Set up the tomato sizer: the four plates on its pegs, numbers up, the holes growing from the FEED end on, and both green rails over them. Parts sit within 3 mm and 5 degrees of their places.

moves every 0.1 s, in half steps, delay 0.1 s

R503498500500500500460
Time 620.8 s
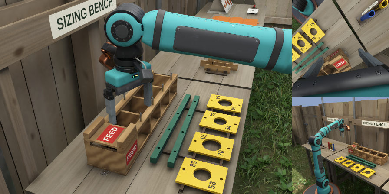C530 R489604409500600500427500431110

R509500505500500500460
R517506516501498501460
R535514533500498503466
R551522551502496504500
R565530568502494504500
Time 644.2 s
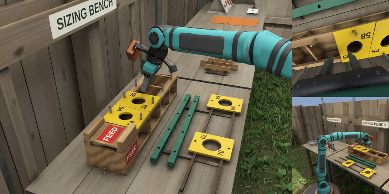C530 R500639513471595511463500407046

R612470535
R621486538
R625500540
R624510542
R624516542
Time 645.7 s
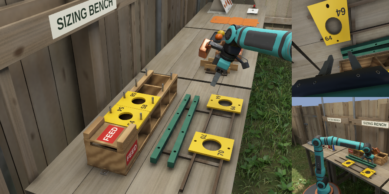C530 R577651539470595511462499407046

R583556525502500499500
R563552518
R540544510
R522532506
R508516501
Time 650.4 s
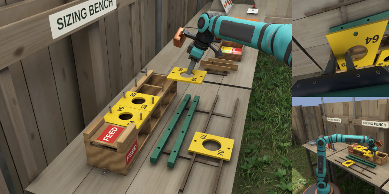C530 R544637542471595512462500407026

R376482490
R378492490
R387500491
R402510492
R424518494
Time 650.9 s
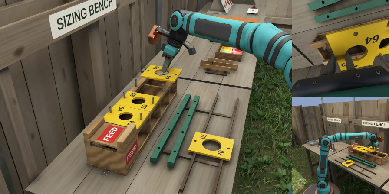C530 R517634540471595512462500407026

R451522494
R475522496
R490516497
R499506498
hold
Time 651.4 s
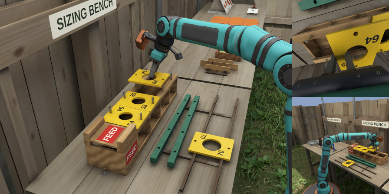C530 R506639540470595512462500407026

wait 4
R502496499
hold
hold
R502502499
R502506499
R500514497
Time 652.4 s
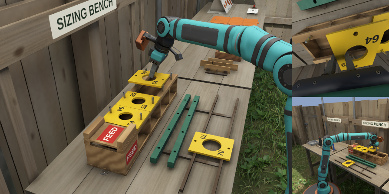C530 R506640540470595512462500407026

R500518497
R500522497
R502526499
R502530499
R500530497
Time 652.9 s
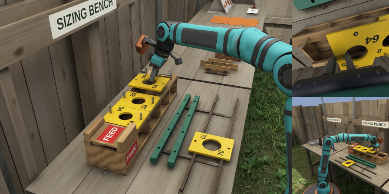C530 R506645540470595512462500407026

R500528497
R500522497
R502516499
R502510499
hold
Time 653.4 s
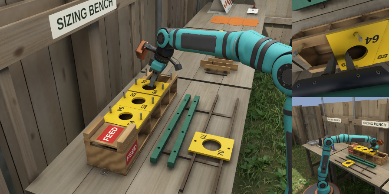C530 R506651540470595512462500407026

hold
hold
R500500497500500500517
hold
hold
hold
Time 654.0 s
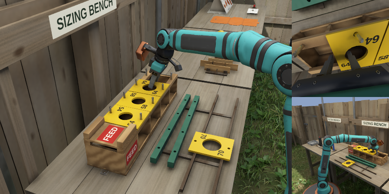C530 R506652540470595512462500407043

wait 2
R502482499
R502464496
R509440488
R518424477
R535416457
R552420436
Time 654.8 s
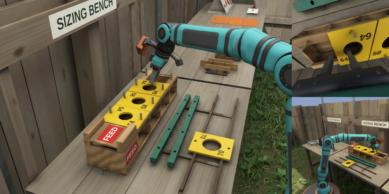C530 R507644538470595512462500407043

R567430418
R572442409
R577456406499500498500
R579468401
R581478400
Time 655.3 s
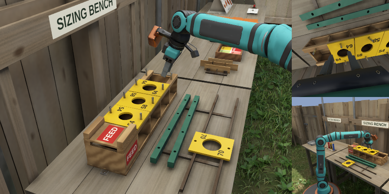C530 R521629522470595512462500407043

R582486399
R584496398
R582508399
R581520401
R580530403
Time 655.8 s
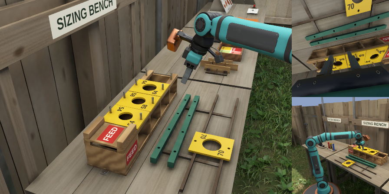C530 R539627500470595512462500407043

R578544407
R573556411
R566574421
R556586431500500497500
R545598447
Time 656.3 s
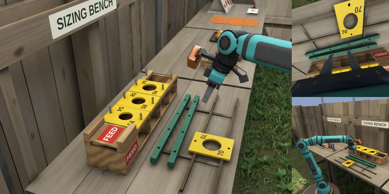C530 R555638480470595512462500407043

R534600458
R523594473
R514580482
R509560491
R504540495
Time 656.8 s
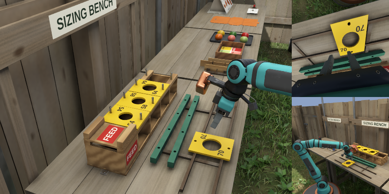C530 R562659471471595512462500407043

R502520499
hold
hold
hold
R502514499
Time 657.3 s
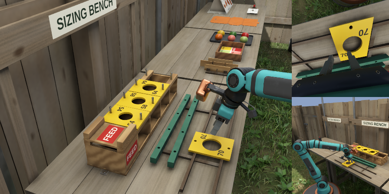C530 R563665471472595512462500407043

R502530499
R502544499
R502546499
R502542499
R502532499
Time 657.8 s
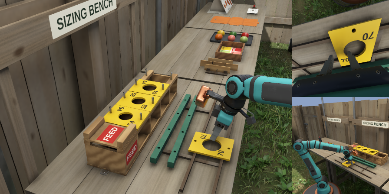C530 R563672471472595512462500407043

R502518499
hold
hold
R502498499500500500460
R502498499500500500460
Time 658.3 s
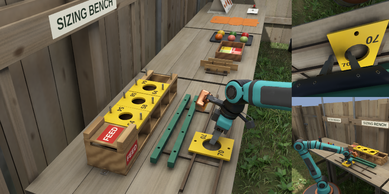C530 R563676471472595512462500407040

R502498499500500500471
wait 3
R500484497
R500466500
R496440508
R491422519
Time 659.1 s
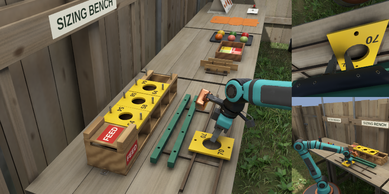C530 R563674471472595512462500407023

R481410541
R471408563
R462414584
R456422596
R453432603
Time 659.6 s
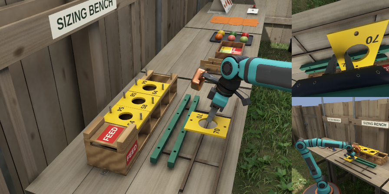C530 R558656481472595512462500407023

R451440607
R451448609
R449452611
R447458612
R447462612
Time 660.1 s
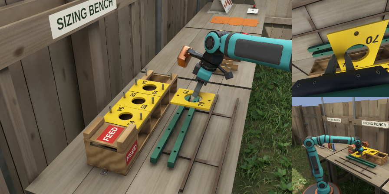C530 R547643505472595511462500407023

R447466615
R447470615
R445474616
R445478616
R446482617
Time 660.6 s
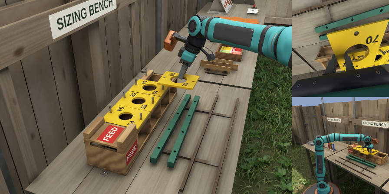C530 R535636531472595511462500407023

R446486617
R447494615
R449502608
R455512591
R464518573
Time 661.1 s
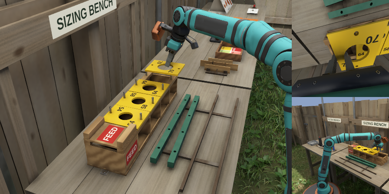C530 R523634557472595511462500407023

R477522546
R487522527
R494514509
hold
hold
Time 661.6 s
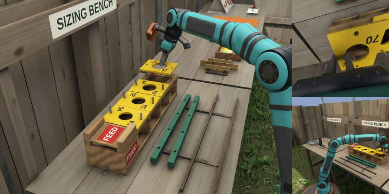C530 R518639568472595512462500407023

hold
hold
hold
R499496496
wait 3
R500502497
R499506496
R499512496
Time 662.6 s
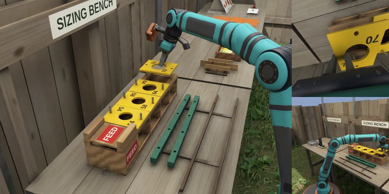C530 R517640568472595512462500407023

R499516496
R500522497
R500526497
R500530497
R500530497
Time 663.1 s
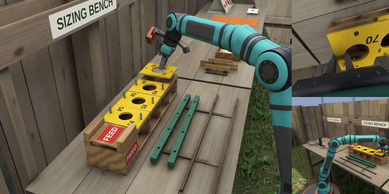C530 R517644568472595512462500407023

R500528497
R500522497
R500516497
R500510497499500498500
hold
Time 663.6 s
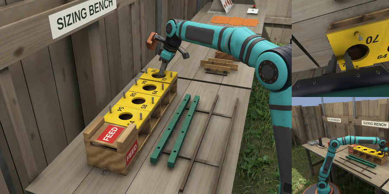C530 R517651568472595512462500407023

hold
R500498497
hold
hold
R500498497500500500517
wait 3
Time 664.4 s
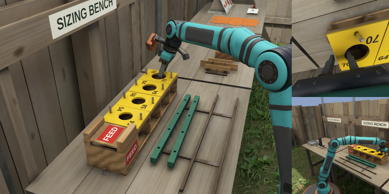C530 R517652568472595511462500407040

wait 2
R499482498
R500466497
R503442490500504500500
R506430478498510501504
R514426458494518502500
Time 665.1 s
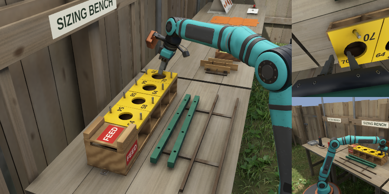C530 R518647568472595511462500408040

R521436439491528504500
R526454423488534504500
R529468414488540505500
R528482414487540504500
R528494417487542505500
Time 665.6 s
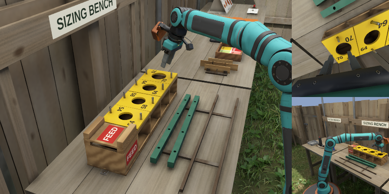C530 R522635555472595511443493418044

R526500421488540505500
R525504424488540503500
R526506426488540504500
R524510429486540504500
R524514429487540504500
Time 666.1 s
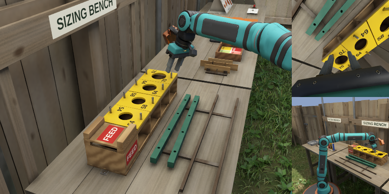C530 R528635538472595511421483441044

R524516430487540505500
R524518430488542504500
R524518430488542505500
R521520429489540503500
R523522429487540504500
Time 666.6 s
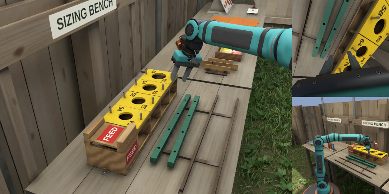C530 R533639523471595511408475471044

R523526428487540504500
R523530427488542505500
R523534424488540506500
R525538423486540505500
R524544421486540505500
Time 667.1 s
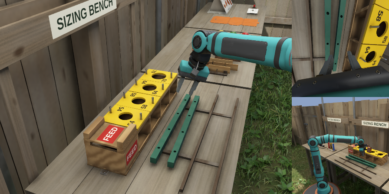C530 R538646507471595511405470503044

R522550420488538504500
R517554427490530502500
R511554441492520502500
R506546465496512501500
R500534481
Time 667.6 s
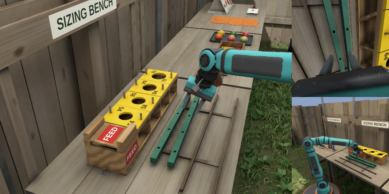C530 R542657491471595511410469530044

R499518492
hold
hold
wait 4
R502498499
hold
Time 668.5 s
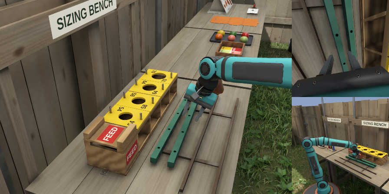C530 R542662489471595511411469533044

hold
R498510501
R496524499
R490538502
R488544502
R489542504
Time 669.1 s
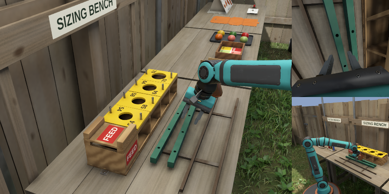C530 R541667489471595511411469533044

R491538503
R492528501
R494522500
R496512499
hold
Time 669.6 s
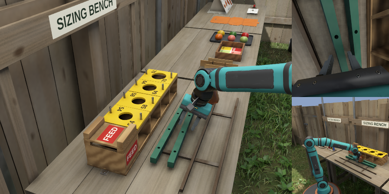C530 R539674490471595511411469533044

hold
R502498499500500500460
R502498499500500500460
R502498499500500500460
hold
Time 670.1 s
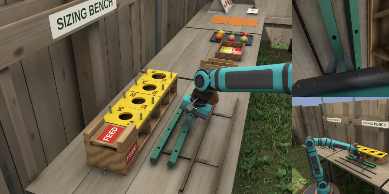C530 R539675490471595511411469533021

hold
hold
R501484497
R499466498
R496438501
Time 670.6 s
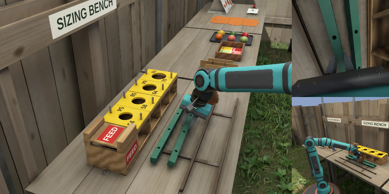C530 R539674490471595510411469533021

R491416503
R477398513
R463390520
R443390531
R429398539
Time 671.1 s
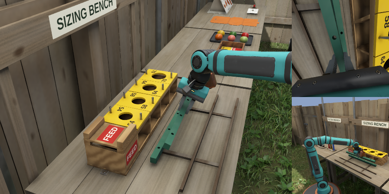C530 R534654493471595511411469533021

R415408546499500498500
R405420550498500494500
R398432554496500489500
R395444556491502482500
R394458558490504478500
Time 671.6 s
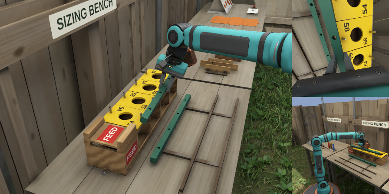C530 R514636503476597509409475533021

R391470557490504474500
R393482557491504476500
R397496555491502476500
R411512548493502481500
R429526539495502487500
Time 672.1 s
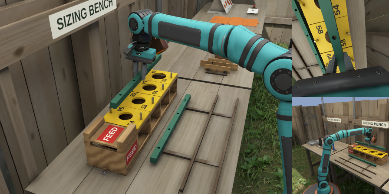C530 R490632516495600502407495537021

R456530524497502493500
R477528512
R493518503
hold
hold
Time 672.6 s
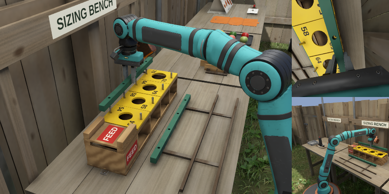C530 R482638521500600500407500538021

hold
R501500497
R501506497
R501512497
R502514499
R502518499
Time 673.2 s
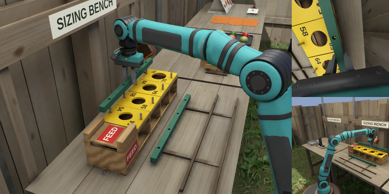C530 R482639521500600500407500538021

R502520499
R502524499
R502524499
R502522499
R502518499
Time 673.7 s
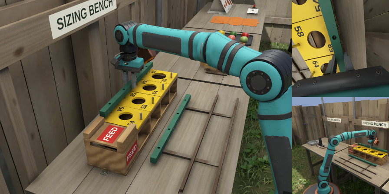C530 R482645521500600500407500538021

R502512499
R501508497
hold
R501500497
R502498499
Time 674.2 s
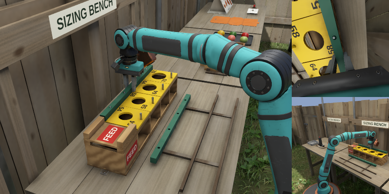C530 R482648521500600500407500538021

hold
hold
R502498499500500500515
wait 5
R502482499
R504468498
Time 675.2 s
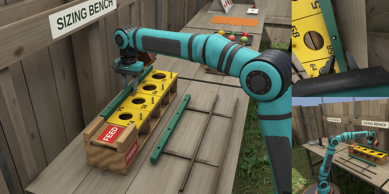C530 R482648521500600500407500538036

R516454491
R529450482502500504508
R556458468503500507500
R579470455505500511500
R598488445506500515500
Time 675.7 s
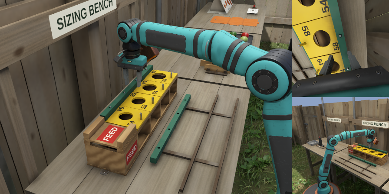C530 R486640518498600501407498538044

R608502441508500519500
R610516440508500520500
R607526439508500520500
R605536440508500519500
R602544442509500518500
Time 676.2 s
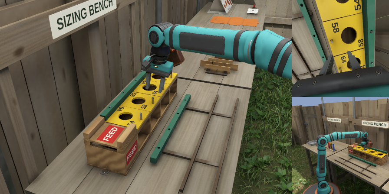C530 R509641506485599506409484537044

R592554445509500516500
R582562452509500516500
R560566463505500511500
R540566475503500507500
R517554489502500504500
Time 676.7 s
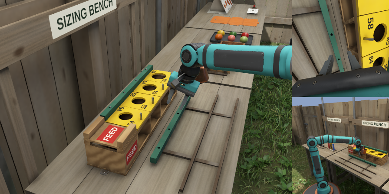C530 R528654495472595511412470536044

R505540496
R499520498
hold
hold
hold
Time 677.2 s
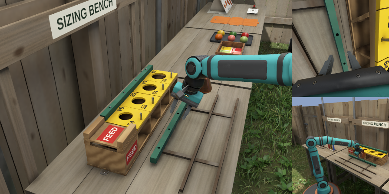C530 R530662493470595512412468536044

R497508499
R494522500
R490536502
R488544503
R488542503
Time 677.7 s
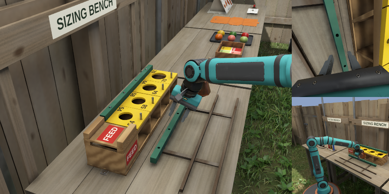C530 R529667494471595512412468536044

R490536502
R493528503
R494522502
hold
R497504499
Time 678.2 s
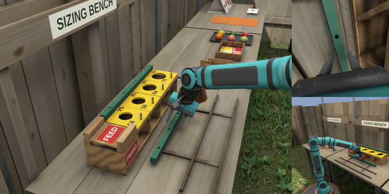C530 R527674495471595512412468536044

hold
R501498497500500500460
R502498499500500500460
R502498499500500500460
R502498499500500500478
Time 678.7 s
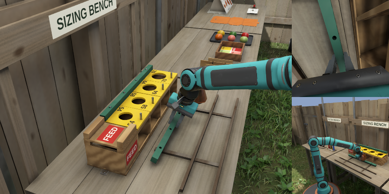C530 R526675495471595512412468536021

hold
hold
R502484499
R500466500
R498436501
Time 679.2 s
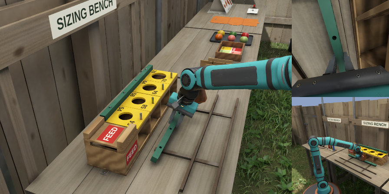C530 R526674495471595512412468536021

R494414502
R489392509
R481378516499500498500
R472376527495500487500
R464386534490500476500
